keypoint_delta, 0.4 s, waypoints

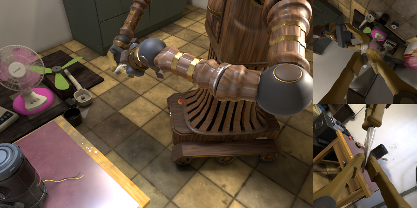R -144 480 693, 3 -6 -100, -80 -60 1, 4. L -102 426 631, -45 62 64, -15 66 -74, 9. Camera 1054, 0 69 73, 100 0 0

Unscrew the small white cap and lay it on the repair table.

R500500500496497500503503500 L499497501517497514486504485
